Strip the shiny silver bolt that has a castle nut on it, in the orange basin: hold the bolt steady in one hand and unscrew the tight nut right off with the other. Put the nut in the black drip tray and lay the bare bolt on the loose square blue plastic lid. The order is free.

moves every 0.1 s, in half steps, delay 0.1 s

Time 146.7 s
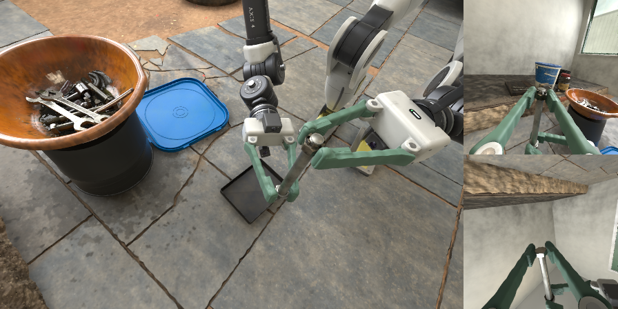C557 R529593288508496400600501508021e509534404 L529557291405497470470502595022e664535282

hold
hold
hold
hold
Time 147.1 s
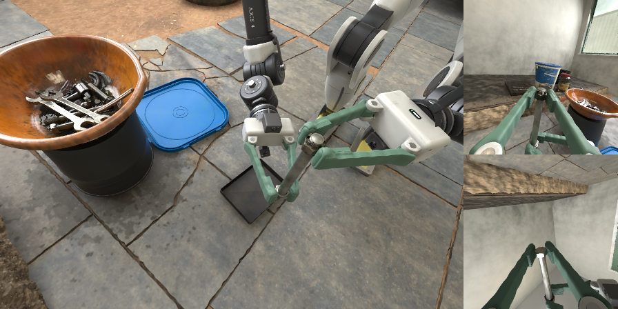C557 R529593288508496400600501508021e509534404 L529557291405497470470502595022e664535282

hold
hold
hold
hold
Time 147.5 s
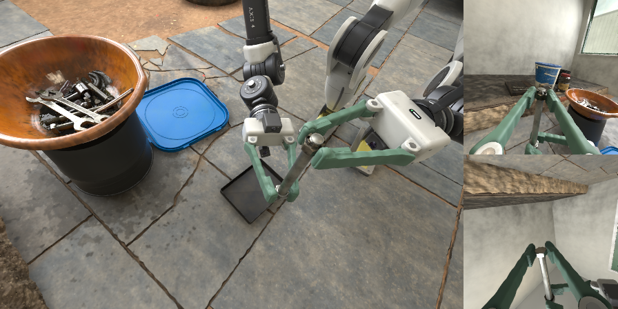C557 R529593288508496400600501508021e509534404 L529557291405497470470502595022e664535282

hold
hold
hold
hold
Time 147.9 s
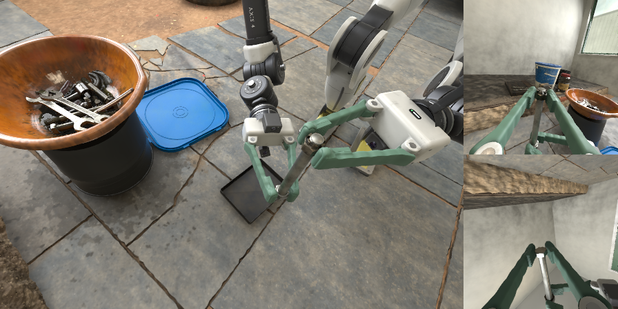C557 R529593288508496400600501508021e509534404 L529557291405497470470502595022e664535282

hold
hold
hold
hold
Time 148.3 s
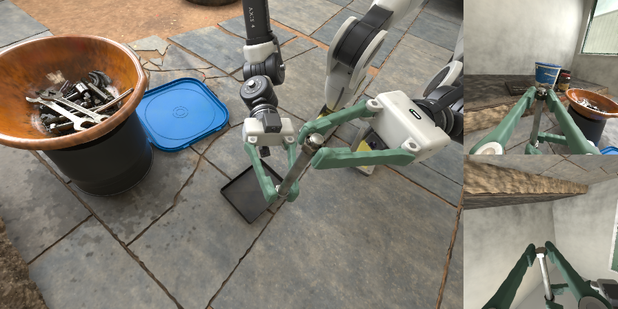C557 R529593288508496400600501508021e509534404 L529557291405497470470502595022e664535282

hold
hold
hold
hold
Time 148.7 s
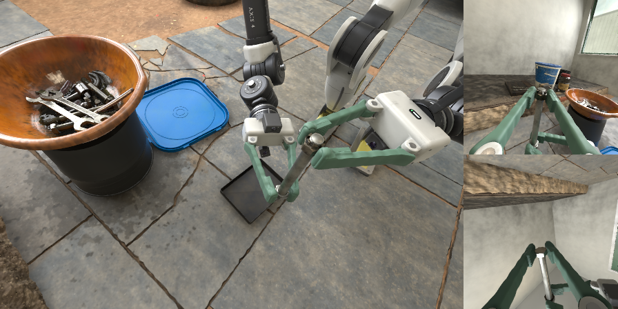C557 R529593288508496400600501508021e509534404 L529557291405497470470502595022e664535282

hold
hold
hold
hold
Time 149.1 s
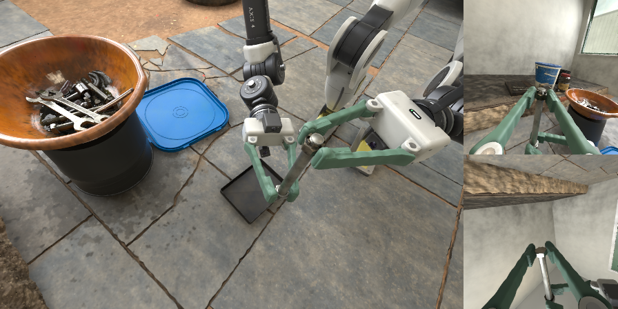C557 R529593288508496400600501508021e509534404 L529557291405497470470502595022e664535282

hold
hold
hold
hold
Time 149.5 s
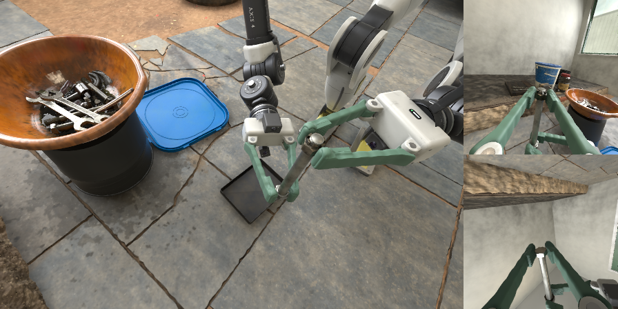C557 R529593288508496400600501508021e509534404 L529557291405497470470502595022e664535282

hold
hold
hold
hold
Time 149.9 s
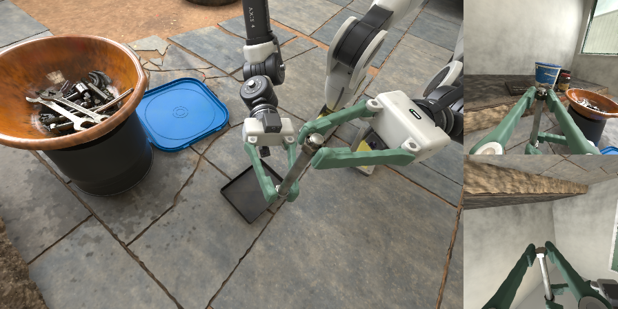C557 R529593288508496400600501508021e509534404 L529557291405497470470502595022e664535282

hold
hold
hold
hold
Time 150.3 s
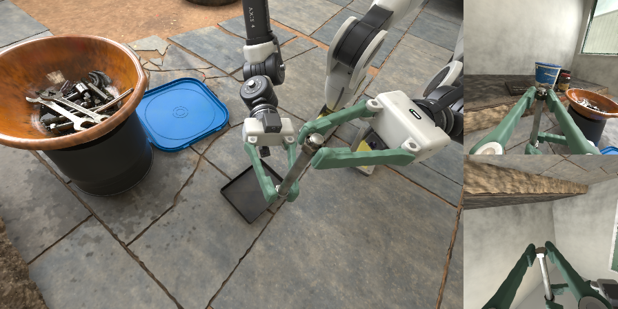C557 R529593288508496400600501508021e509534404 L529557291405497470470502595022e664535282

hold
hold
hold
hold
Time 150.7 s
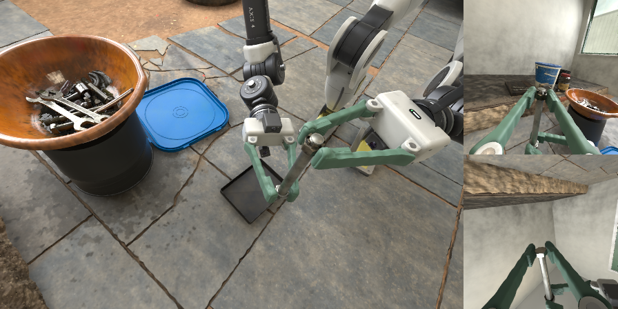C557 R529593288508496400600501508021e509534404 L529557291405497470470502595022e664535282

hold
hold
hold
hold
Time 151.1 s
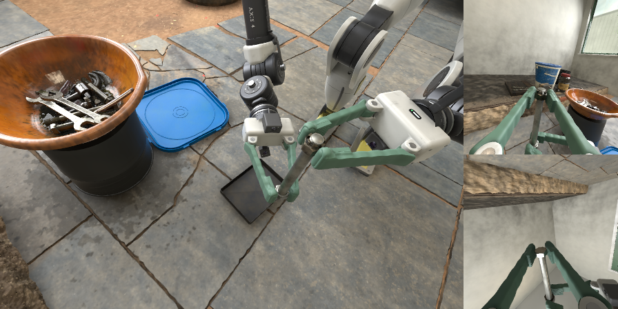C557 R529593288508496400600501508021e509534404 L529557291405497470470502595022e664535282

hold
hold
hold
hold
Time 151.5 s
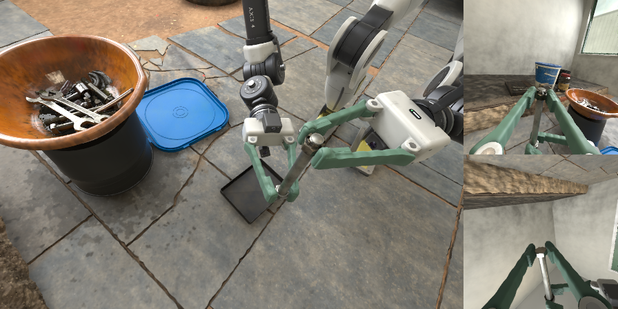C557 R529593288508496400600501508021e509534404 L529557291405497470470502595022e664535282

hold
hold
hold
hold
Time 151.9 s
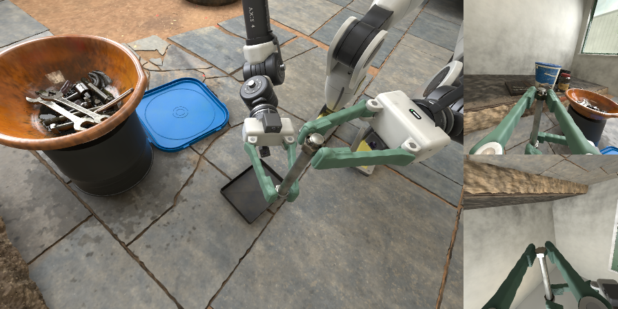C557 R529593288508496400600501508021e509534404 L529557291405497470470502595022e664535282

hold
hold
hold
hold
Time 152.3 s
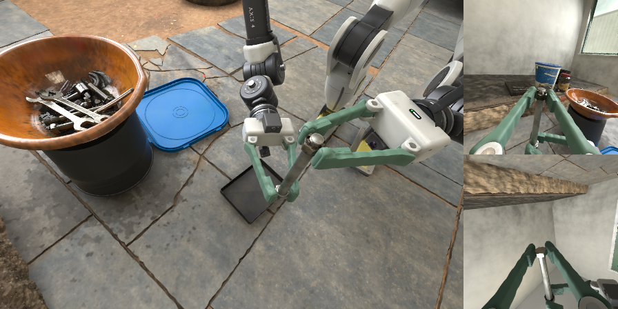C557 R529593288508496400600501508021e509534404 L529557291405497470470502595022e664535282

hold
hold
hold
hold
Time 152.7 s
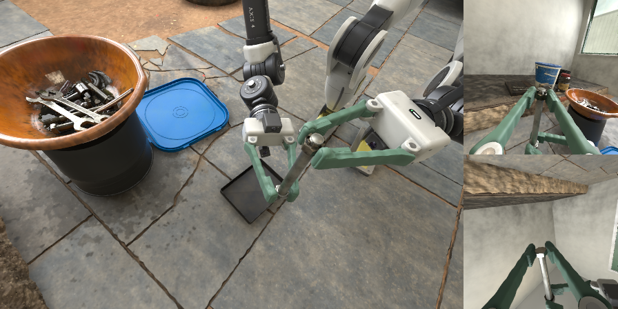C557 R529593288508496400600501508021e509534404 L529557291405497470470502595022e664535282

hold
hold
hold
hold
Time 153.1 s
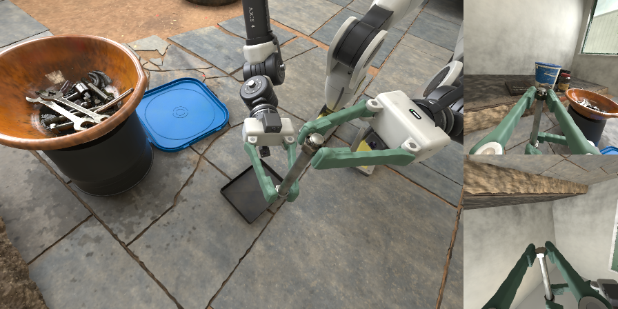C557 R529593288508496400600501508021e509534404 L529557291405497470470502595022e664535282

hold
hold
hold
hold
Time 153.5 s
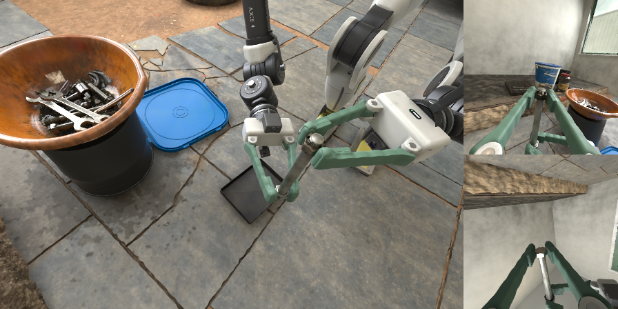C557 R529593288508496400600501508021e509534404 L529557291405497470470502595022e664535282

hold
hold
hold
hold
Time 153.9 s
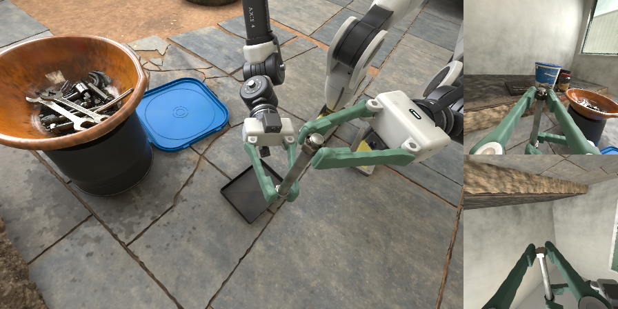C557 R529593288508496400600501508021e509534404 L529557291405497470470502595022e664535282

hold
hold
hold
hold
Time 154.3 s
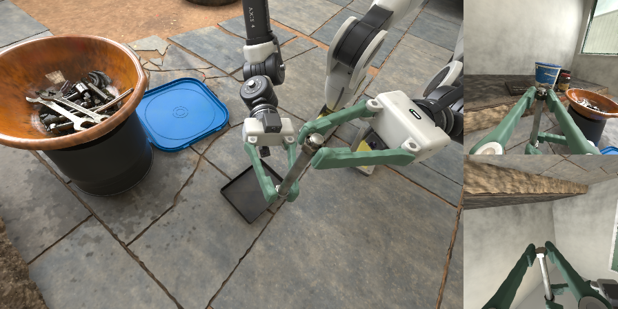C557 R529593288508496400600501508021e509534404 L529557291405497470470502595022e664535282

hold
hold
hold
hold
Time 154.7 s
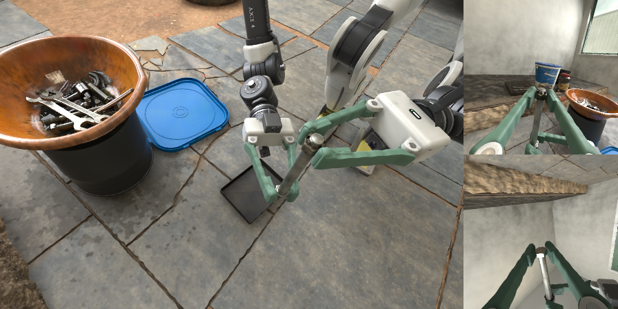C557 R529593288508496400600501508021e509534404 L529557291405497470470502595022e664535282

hold
hold
hold
hold
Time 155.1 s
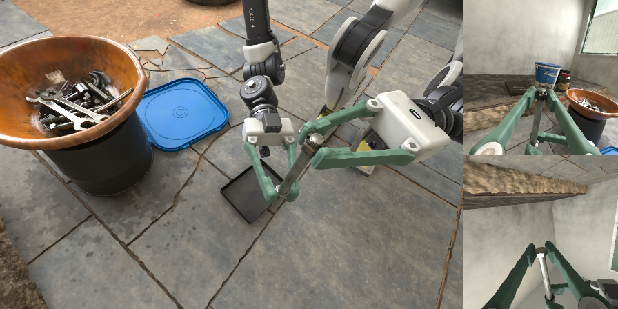C557 R529593288508496400600501508021e509534404 L529557291405497470470502595022e664535282

hold
hold
hold
hold
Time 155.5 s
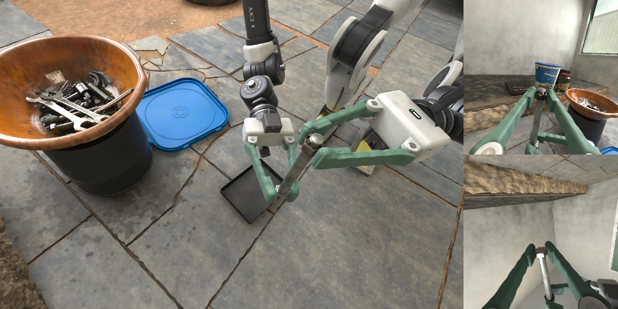C557 R529593288508496400600501508021e509534404 L529557291405497470470502595022e664535282

hold
hold
hold
hold
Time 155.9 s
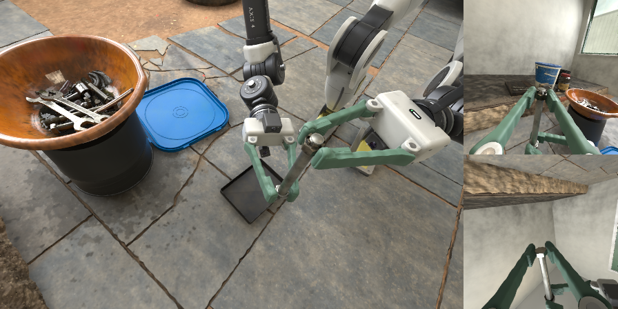C557 R529593288508496400600501508021e509534404 L529557291405497470470502595022e664535282

hold
hold
hold
hold
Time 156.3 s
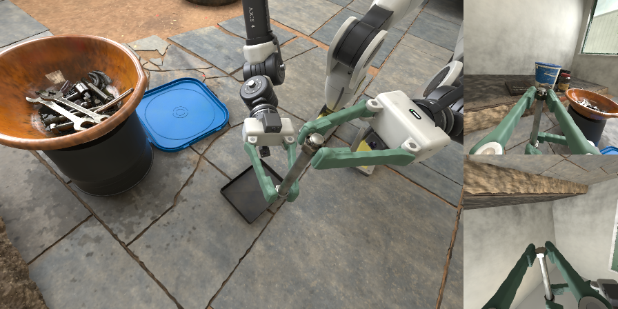C557 R529593288508496400600501508021e509534404 L529557291405497470470502595022e664535282

hold
hold
hold
R499500502500500500523
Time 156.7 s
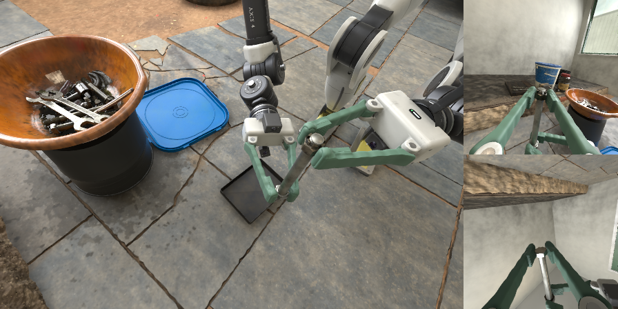C557 R529593288508496400600501508021e509534404 L529557291405497470470502595022e664535282

hold
hold
hold
hold
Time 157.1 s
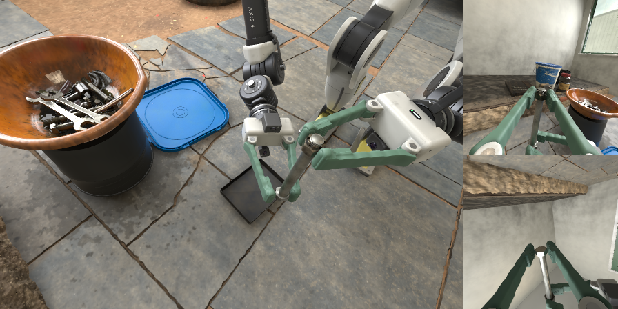C557 R529593288508496400600501508040e509534404 L529557290405497470470503595022e664535282

hold
hold
hold
R503500499 L500500500
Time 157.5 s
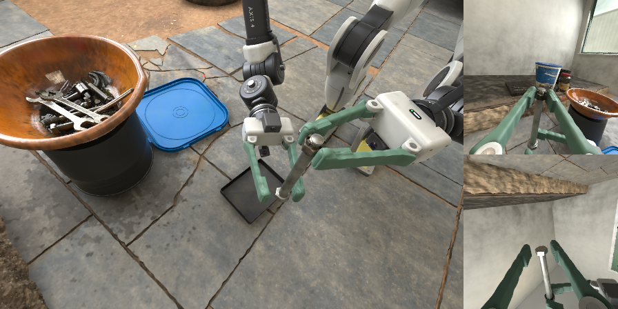C557 R529593288508496400600501508044e509534404 L529557291405497470470503595022e664535282

R509504505500502500500 L506504494507498499500
R515510510500506500500 L514508487519496499500
R520514513502506501500 L519510481526494498500
R523514512506506501500 L523512478529492497500
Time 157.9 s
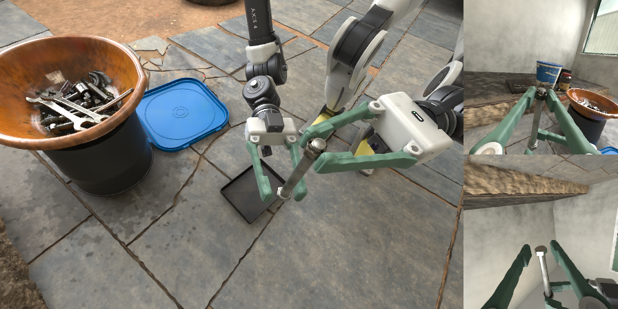C557 R532594290506496400600501506044e512535405 L530559289405501468468494595022e667535282

R524512515508504502500 L523516478530490498500
R523510517506504501500e497500505 L523514478530490498500
R521508516505502503500e495498504 L524514477530490498500
R520504513507502504500 L523514474530490500500
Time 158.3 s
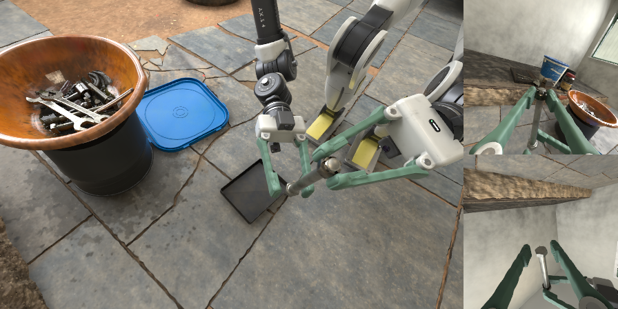C557 R536597293503501400600502503044e512535407 L535562284408510463461475589022e672535282

R517502514507500504500 L521514477530490500500
R517502514505500503500 L523514478530488500500
R515500510505498503500 L525514479530488500500
R516498509504498505500 L523514478530486500500
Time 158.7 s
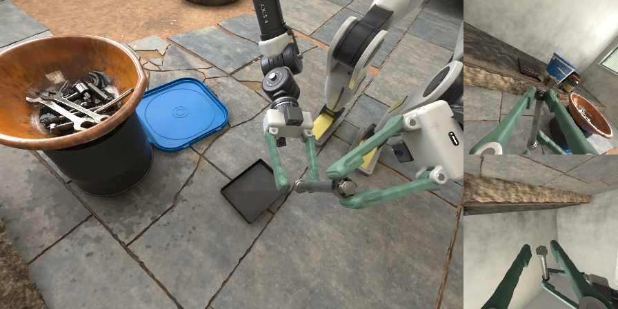C557 R540597296502506400600505502044e510535409 L540565279411519459455456578022e677534282

R510496507500500504500 L519512481525488500500
R510498507495500504500 L515510485520490501500e508496498
L509506491512494502500
R500498500
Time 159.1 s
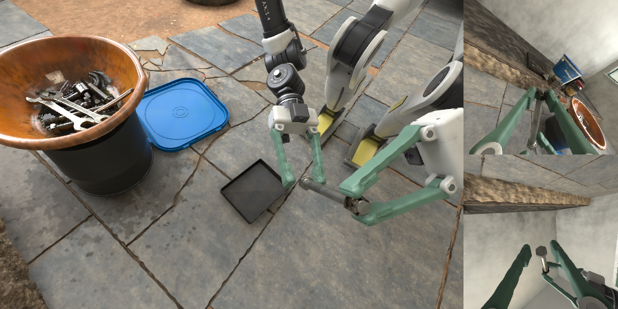C557 R543597297502506400600508503044e511535410 L544568275414526456449444565022e679534282

hold
hold
hold
hold
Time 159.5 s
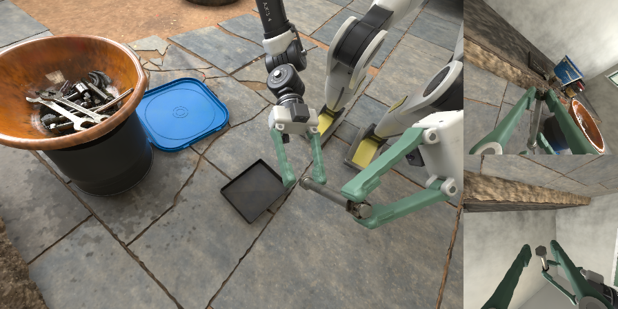C557 R542597297502505400600508503044e511535410 L544568275414526455449443565022e679534282

hold
L500498500
hold
hold
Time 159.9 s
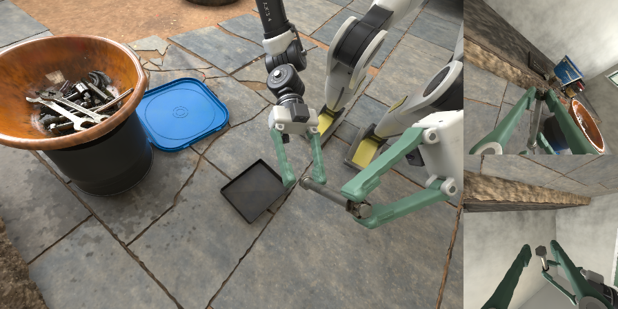C557 R542597297502505400600508503044e511535410 L544568275414526455449443565022e679534282

hold
hold
hold
hold
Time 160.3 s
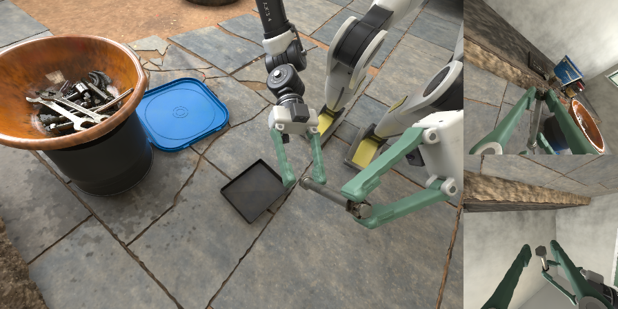C557 R542597297502505400600508503044e511535410 L544568275414526455449443565022e679534282

hold
hold
hold
hold
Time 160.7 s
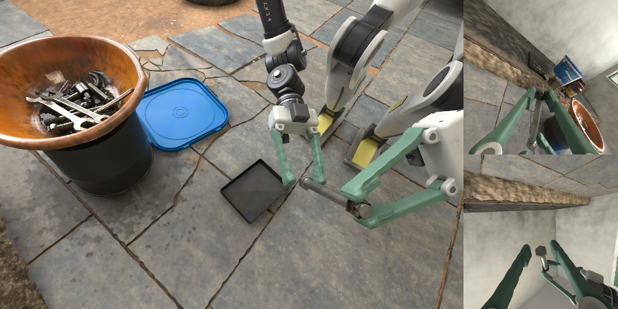C557 R542597297502505400600508503044e511535410 L544568275414526455449443565022e679534282

hold
hold
hold
hold
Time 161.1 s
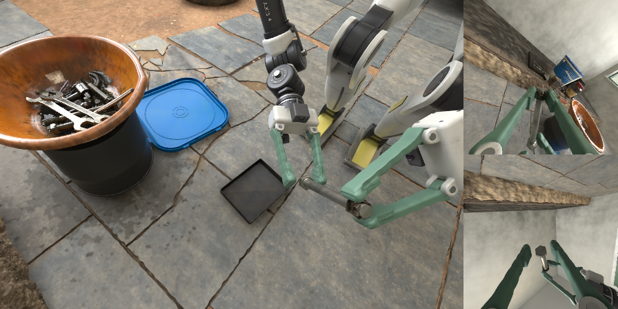C557 R542597297502505400600508503044e511535410 L544568275414526455449443565022e679534282

hold
hold
hold
hold
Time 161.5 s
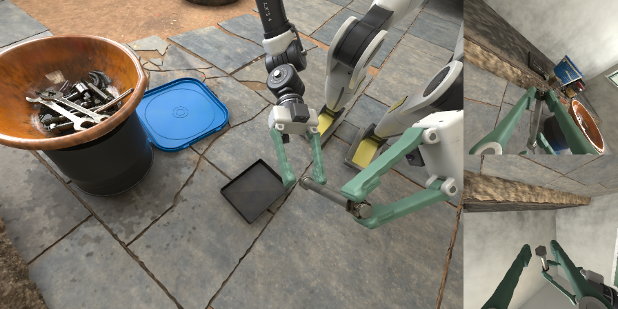C557 R542597297502505400600508503044e511535410 L544568275414526455449443565022e679534282

hold
hold
hold
hold
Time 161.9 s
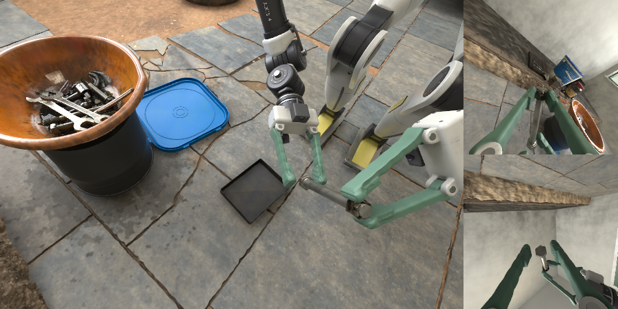C557 R542597297502505400600508503044e511535410 L544568275414526455449443565022e679534282

hold
hold
hold
hold
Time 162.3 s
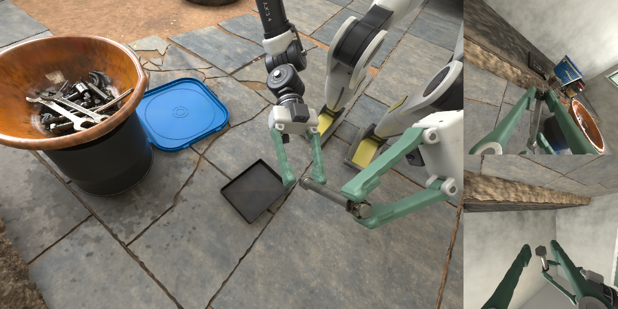C557 R542597297502505400600508503044e511535410 L544568275414526455449443565022e679534282

hold
hold
hold
hold
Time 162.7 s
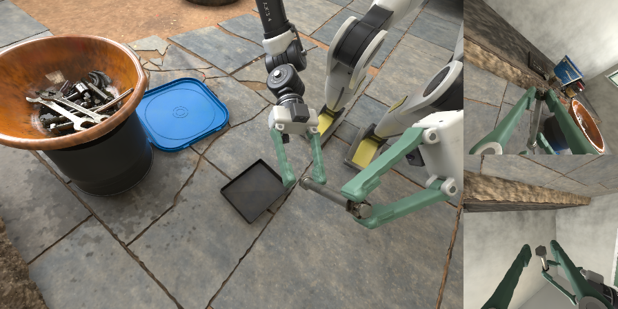C557 R542597297502505400600508503044e511535410 L544568275414526455449443565022e679534282

hold
hold
hold
hold
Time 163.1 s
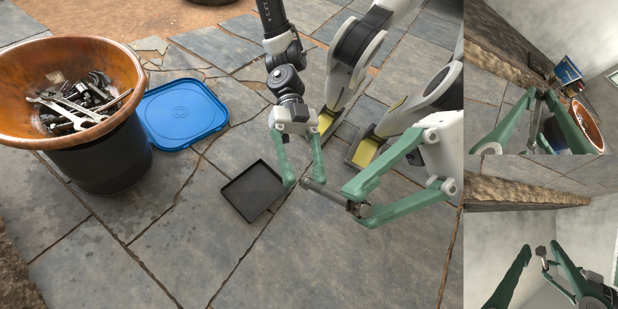C557 R542597297502505400600508503044e511535410 L544568275414526455449443565022e679534282

hold
hold
hold
hold
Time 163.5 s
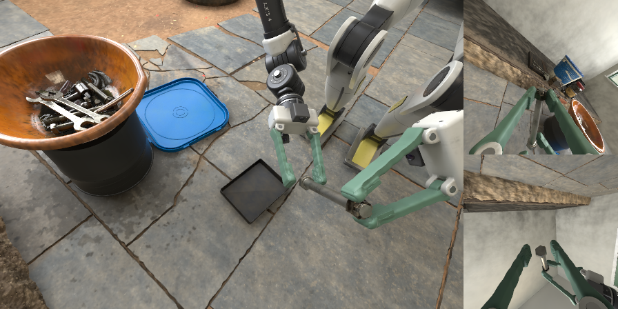C557 R542597297502505400600508503044e511535410 L544568275414526455449443565022e679534282

hold
hold
hold
hold
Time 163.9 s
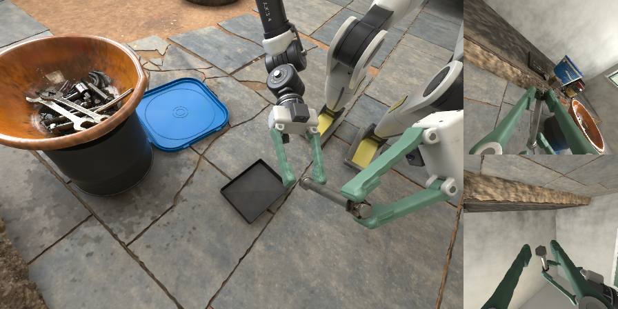C557 R542597297502505400600508503044e511535410 L544568275414526455449443565022e679534282

hold
hold
hold
hold
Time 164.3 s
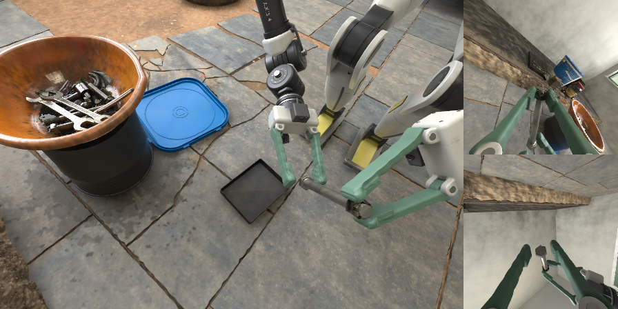C557 R542597297502505400600508503044e511535410 L544568275414526455449443565022e679534282

hold
hold
hold
hold
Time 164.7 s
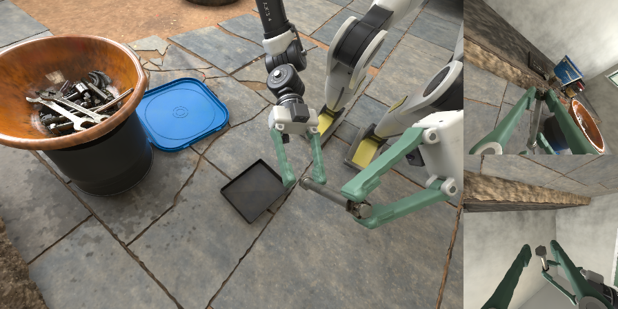C557 R542597297502505400600508503044e511535410 L544568275414526455449443565022e679534282

hold
hold
hold
hold
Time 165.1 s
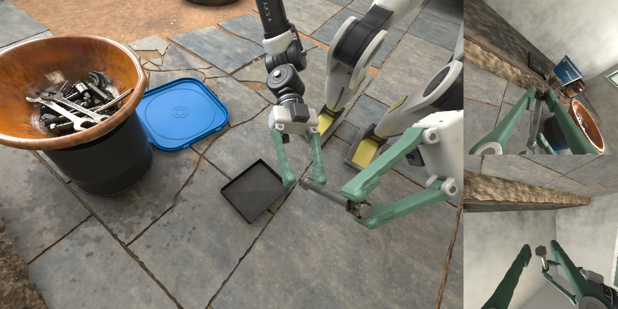C557 R542597297502505400600508503044e511535410 L544568275414526455449443565022e679534282

hold
hold
hold
hold
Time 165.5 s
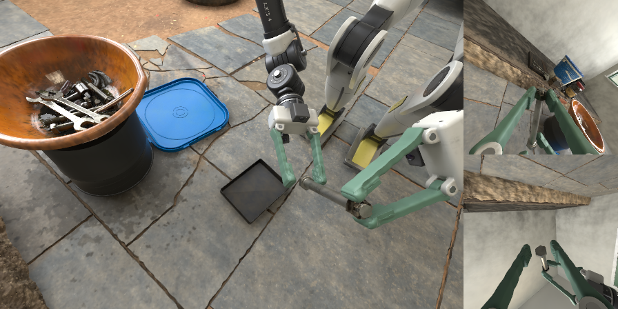C557 R542597297502505400600508503044e511535410 L544568275414526455449443565022e679534282

hold
hold
hold
hold
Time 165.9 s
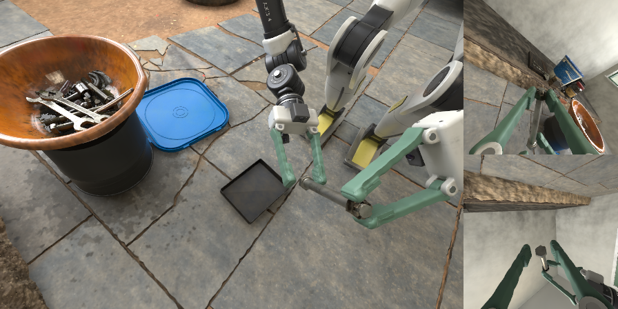C557 R542597297502505400600508503044e511535410 L544568275414526455449443565022e679534282

hold
hold
hold
hold
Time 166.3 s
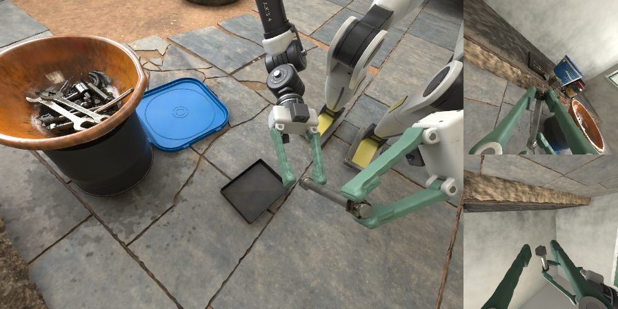C557 R542597297502505400600508503044e511535410 L544568275414526455449443565022e679534282

hold
hold
hold
hold
